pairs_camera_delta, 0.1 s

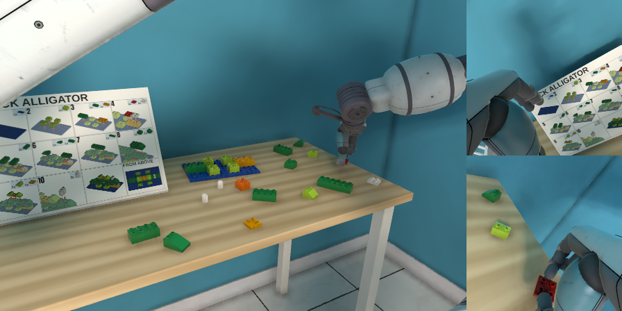R 351 22 1130, -2 93 37, 46 -32 83, 13, tips 24 34 133, 26 80 135, 9 55 86. L -412 -190 647, -1 93 37, 53 32 -78, 119, tips 21 14 152, 30 -130 154, 6 -130 154. Base. Camera 1199, 1 -93 -37

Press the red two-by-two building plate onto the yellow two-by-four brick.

R: position x=-53 y=-16 z=-3 rotation rx=-0.1 ry=-7.3 rz=-2.8 grip=-13 thumb thumb_x=+0 thumb_y=+5 thumb_z=-1 index index_x=+1 index_y=-7 index_z=-2 middle middle_x=+0 middle_y=+0 middle_z=-3 | L: position x=+0 y=+0 z=+0 | base forward=+0 left=+0 turn_left=+0.0
